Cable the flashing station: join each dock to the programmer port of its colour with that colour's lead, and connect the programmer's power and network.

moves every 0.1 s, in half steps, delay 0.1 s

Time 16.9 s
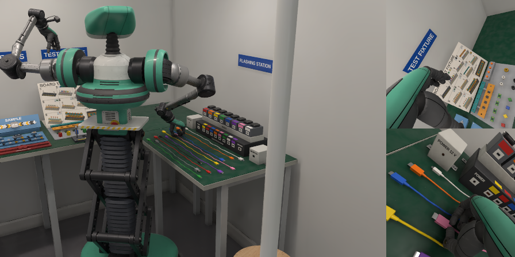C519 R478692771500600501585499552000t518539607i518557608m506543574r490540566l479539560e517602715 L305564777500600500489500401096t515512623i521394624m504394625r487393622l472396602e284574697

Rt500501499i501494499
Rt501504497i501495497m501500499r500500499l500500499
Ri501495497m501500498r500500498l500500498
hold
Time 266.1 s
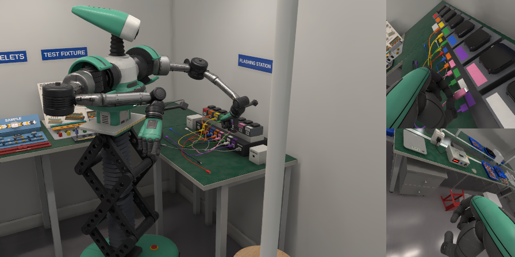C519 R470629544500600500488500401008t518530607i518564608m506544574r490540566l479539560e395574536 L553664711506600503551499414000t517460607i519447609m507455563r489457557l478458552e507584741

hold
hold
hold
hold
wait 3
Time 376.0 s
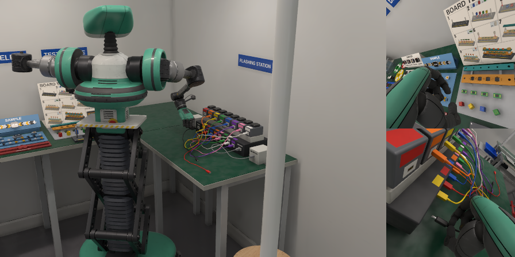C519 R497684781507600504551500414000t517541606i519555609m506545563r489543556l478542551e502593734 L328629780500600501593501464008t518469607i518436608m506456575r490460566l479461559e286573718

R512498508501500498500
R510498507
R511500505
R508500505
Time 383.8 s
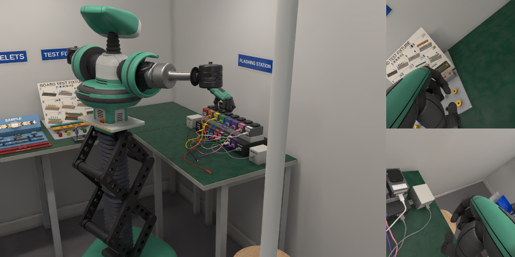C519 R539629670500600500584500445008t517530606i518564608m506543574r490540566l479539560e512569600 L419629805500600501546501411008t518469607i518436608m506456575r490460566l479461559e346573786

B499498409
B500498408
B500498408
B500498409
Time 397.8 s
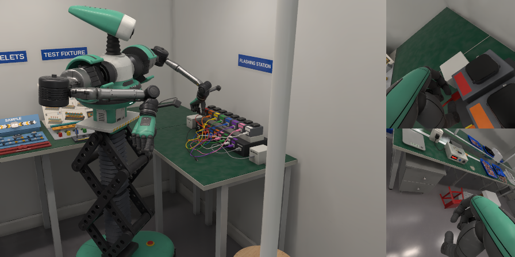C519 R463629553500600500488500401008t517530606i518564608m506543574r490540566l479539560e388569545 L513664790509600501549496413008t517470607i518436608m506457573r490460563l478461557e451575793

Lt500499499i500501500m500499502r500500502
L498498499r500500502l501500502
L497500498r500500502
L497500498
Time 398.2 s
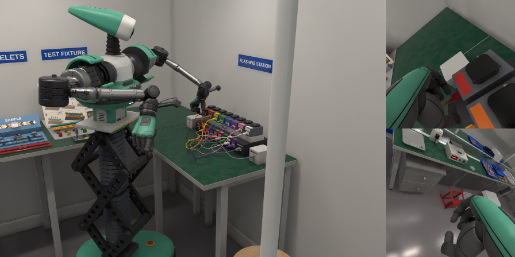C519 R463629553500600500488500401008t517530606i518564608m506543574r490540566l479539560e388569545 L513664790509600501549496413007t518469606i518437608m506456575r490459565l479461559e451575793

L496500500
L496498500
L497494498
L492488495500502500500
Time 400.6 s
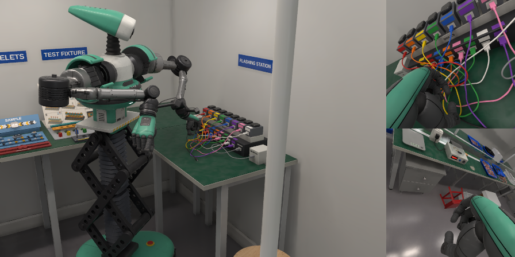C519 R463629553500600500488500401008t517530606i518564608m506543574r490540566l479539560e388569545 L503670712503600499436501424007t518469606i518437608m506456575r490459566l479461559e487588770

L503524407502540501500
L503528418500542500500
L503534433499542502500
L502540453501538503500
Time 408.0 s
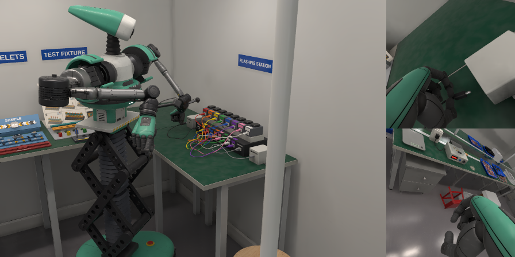C519 R463629553500600500488500401008t517530606i518564608m506543574r490540566l479539560e388569545 L481684804506600503551499414000t516460607i522446608m507456565r490458557l478459553e438572795

L502500501499496502500
L502500501497490505500i499511493m500499499r500499499
L506498502493482510500
L506498502491476513500
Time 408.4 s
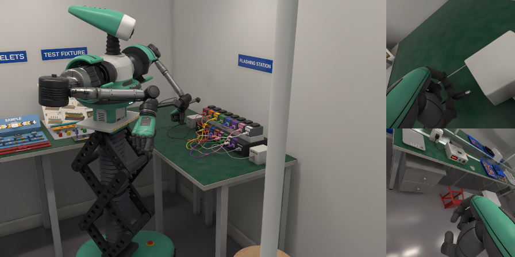C519 R463629553500600500488500401008t517530606i518564608m506543574r490540566l479539560e388569545 L482684804504600502555499416000t516459606i520446609m507455563r490457556l478458551e440573794

L508498503492474516500
L506500502492474516500
L507500500493478515500
L504500500493482510500
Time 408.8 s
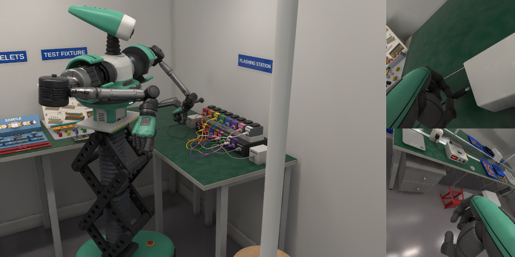C519 R463629553500600500488500401008t517530606i518564608m506543574r490540566l479539560e388569545 L483684804494600496569501428000t516460606i519446609m507455563r490457556l478458551e447575794

L502498501497490505500
L500498500499496502500
hold
L500500500
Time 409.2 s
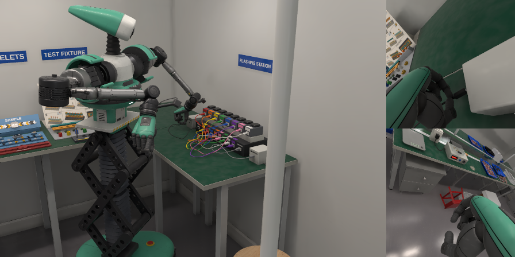C519 R463629553500600500488500401008t517530606i518564608m506543574r490540566l479539560e388569545 L483684804490599493573502432000t516460606i519446609m507455563r490457556l478458551e448576793

hold
L499500502501504498500
L499500502503510495500
L497498501508518488500
L497498498510524485500e468494505
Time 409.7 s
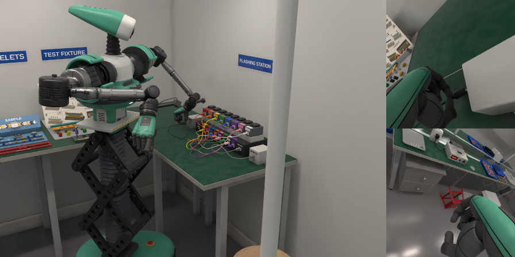C519 R463629553500600500488500401008t517530606i518564608m506543574r490540566l479539560e388569545 L483684804494600496569501427000t516460606i519446609m507455563r490457556l478458551e446575794

L494498498511526483500
L497500498510526480500
L497500501510522485500
L498498499508516488500
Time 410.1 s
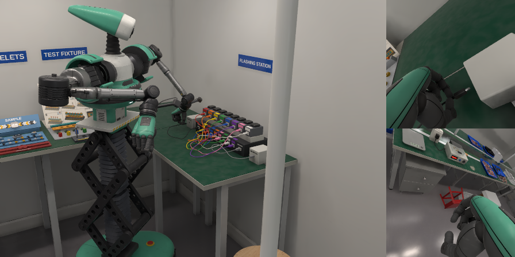C519 R463629553500600500488500401008t517530606i518564608m506543574r490540566l479539560e389569545 L483684804506600503555500417000t516460606i519446609m507455563r490457556l478458551e440573794

L500500500504510493500
L498500499
hold
hold
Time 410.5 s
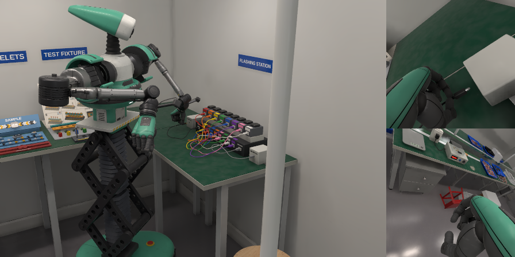C519 R463629553500600500488500401008t517530606i518564608m506543574r490540566l479539560e389569545 L483684804509600505551500414000t516460606i519446609m507455563r490457556l478458551e439572795

L503498502496496507500
L507498504491492513500
L509498504491492513500
L510498507493494510500
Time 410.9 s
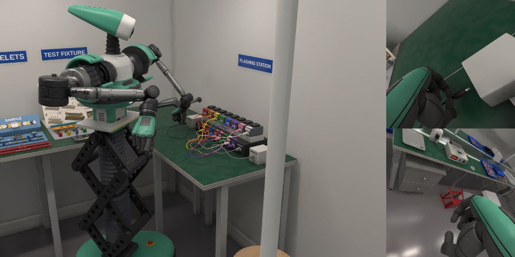C519 R463629553500600500488500401008t517530606i518564608m506543574r490540566l479539560e389569545 L484684805501600500555500417000t516460606i519446609m507455563r490457556l478458551e441573794

L510498507497496505500
L510498507
L510498507
L511498505
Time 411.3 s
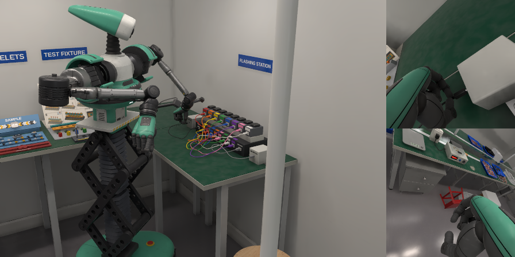C519 R463629553500600500488500401008t517530606i518564608m506543574r490540566l479539560e389569545 L485684806500600499556500417000t516460606i519446609m507455563r490457556l478458551e443573794

L509500504
L509500504t504487492i503513491
Lt504485490i503515489
Lt505482489i504517488
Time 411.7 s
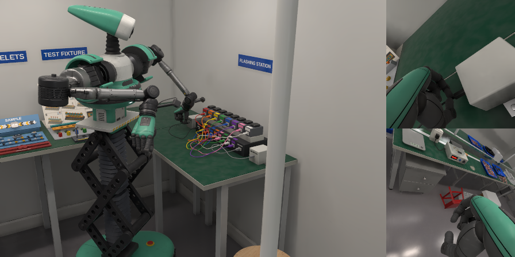C519 R463629552500600500488500401008t517530606i518564608m506543574r490540566l479539560e389569545 L486683806499600499556500417000t515459606i519446609m507455563r490457556l478458551e444574794

Lt505480487i504519486
Lt506478485i505521484
Lt507476482i506523481
hold
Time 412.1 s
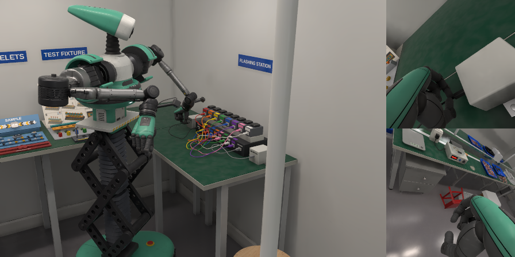C519 R463629553500600500488500401008t517530606i518564608m506543574r490540566l479539560e389569545 L486683806500600500556500417000t515459607i519445609m507455563r490457556l478458551e444574794

hold
L503500502
L500500500
L495502497
L493504496
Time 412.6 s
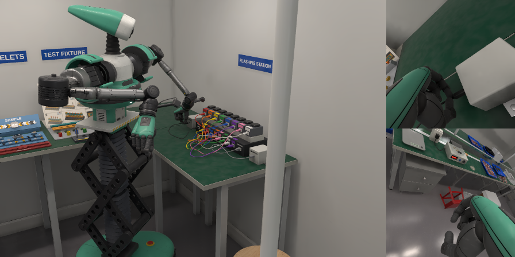C519 R463629553500600500488500401008t517530606i518564608m506543574r490540566l479539560e389569545 L486683806500600500556500417000t515459607i519445609m507455563r490457556l478458551e443573794

L494504498
L499502502
L504502505
L508500505
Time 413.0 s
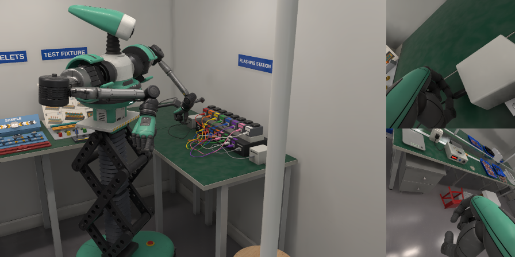C519 R463629553500600500488500401008t517530606i518564608m506543574r490540566l479539560e389569545 L485684806500600500556500417000t515459607i519445609m507455563r490457556l478458551e444574794

L508500505
L508500505
hold
hold
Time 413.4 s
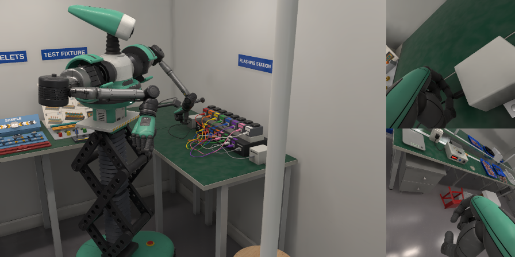C519 R463629552500600500488500401008t517530606i518564608m506543574r490540566l479539560e389569545 L486684807499600499556500417000t515459606i519445609m507455563r490457556l478458551e444574794

hold
L511500505
L513498506
L516498505
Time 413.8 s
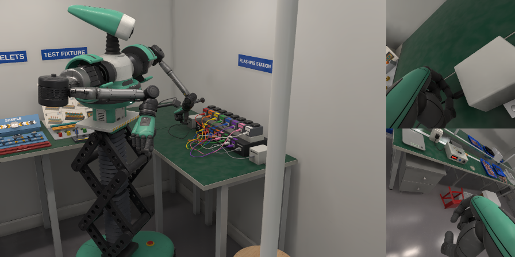C519 R463629552500600500488500401008t517530606i518564608m506543574r490540566l479539560e389569545 L486684807499600499556500417000t515459607i519445609m507455563r490457556l478458551e445574794

L517500506
hold
hold
hold
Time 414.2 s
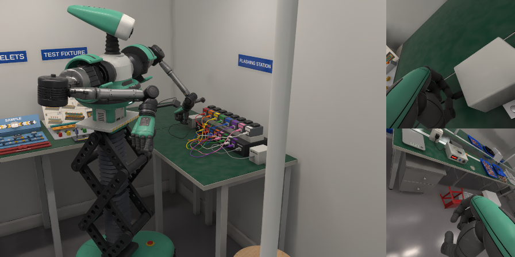C519 R463629552500600500488500401008t517530606i518564608m506543574r490540566l479539560e389569545 L486684807499600500557500418000t514458606i518445609m507455563r490457556l478458551e445574794

hold
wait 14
L511500502
L504500498e487504501
L493502493e484502502
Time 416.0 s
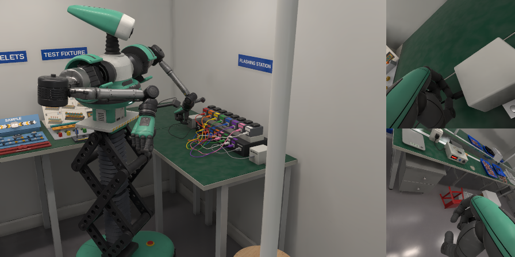C519 R463629553500600500488500401008t517530606i518564608m506543574r490540566l479539560e388569545 L486684807500600500556500417000t515458606i518445609m507455563r490457556l478458551e444574794

L484502487
L480498487
L480498490
L487498494
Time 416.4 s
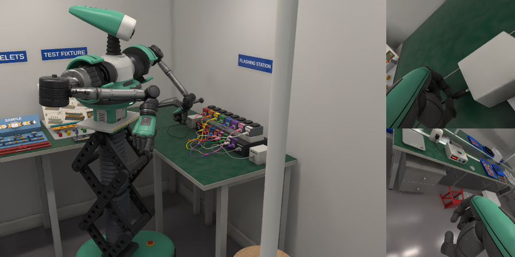C519 R463629553500600500488500401008t517530606i518564608m506543574r490540566l479539560e388570545 L483684804500600500556500417000t515459607i519445609m507455563r490457556l478458551e442573794

hold
L500500500499500502500
L502500501
hold
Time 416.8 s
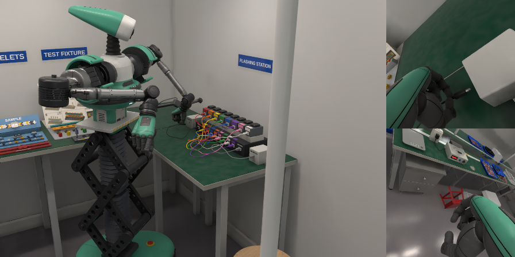C519 R463629553500600500488500401008t517530606i518564608m506543574r490540566l479539560e388570545 L482684804499600499556500417000t515459607i519445609m507455563r490457556l478458551e441573794

hold
L501498498505502492500
L501496498510504485500
L502496501513506480500
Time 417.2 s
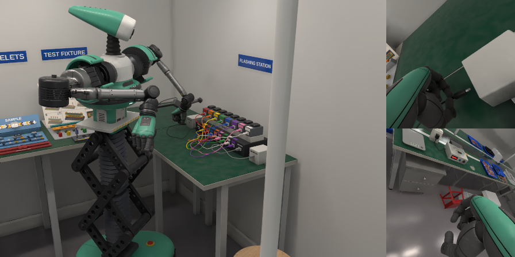C519 R463629553500600500488500401008t517530606i518564608m506543574r490540566l479539560e388570545 L483684804504600502555500417000t515459607i519445609m507455563r490457556l478458551e440573794

L503496502511504479500
L505498503507502485500
L505498503503502495500
L505500503
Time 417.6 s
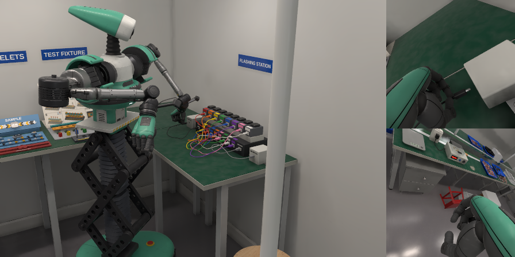C519 R463629553500600500488500401008t517530606i518564608m506543574r490540566l479539560e388570545 L484683805514599507553499415000t515459607i519445609m507455563r490457556l478458551e438572794

hold
hold
hold
L502498501500498500500
L503500502
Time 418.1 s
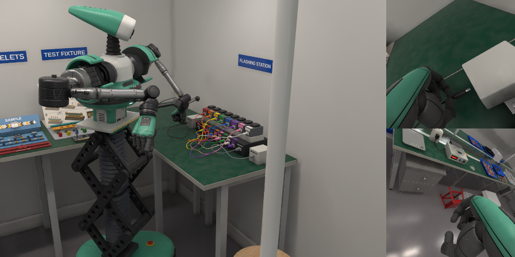C519 R463629553500600500488500401008t517530606i518564608m506543574r490540566l479539560e388570545 L484684805514599508553499415000t515459607i519445609m507455563r490457556l478458551e439572794

L506500502498498499500
L508500503
L508500505
L508500505
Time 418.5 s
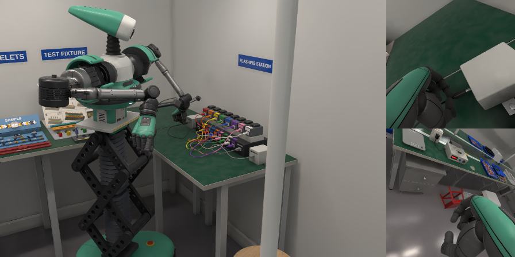C519 R463629553500600500488500401008t517530606i518564608m506543574r490540566l479539560e388570545 L486684806514599507554498416000t515459607i519445609m507455563r490457556l478458551e440572794

L507500504
L507498504
hold
hold
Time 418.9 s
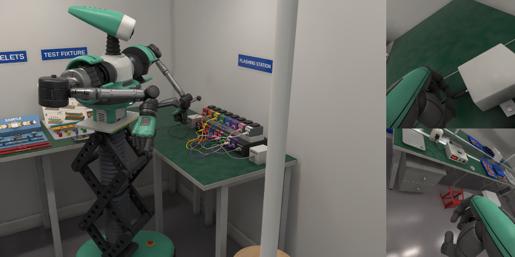C519 R463629553500600500488500401008t517530606i518564608m506543574r490540566l479539560e388570545 L487684806514599507554498416000t515459607i518445609m507455563r490457556l478458551e440572794

hold
L507500504
L511500505
L515500507
L517498506
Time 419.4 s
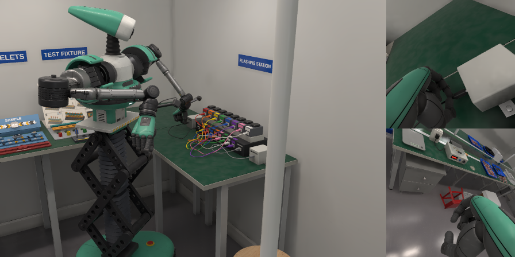C519 R463629553500600500488500401008t517530606i518564608m506543574r490540566l479539560e388570545 L487684807514599507554498416000t515459607i518445609m507455563r490457556l478458551e441573794

L517498506
hold
hold
hold
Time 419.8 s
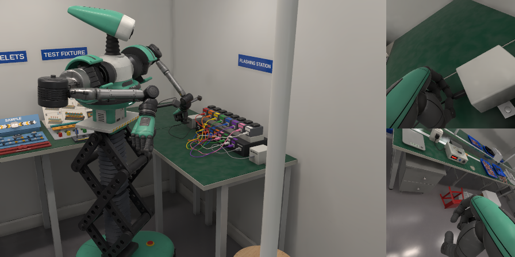C519 R463629552500600500488500401008t517530606i518564608m506543574r490540566l479539560e388570545 L487683807514599507554498416000t515458607i518445609m507455563r490457556l478458551e441573794

hold
hold
hold
hold
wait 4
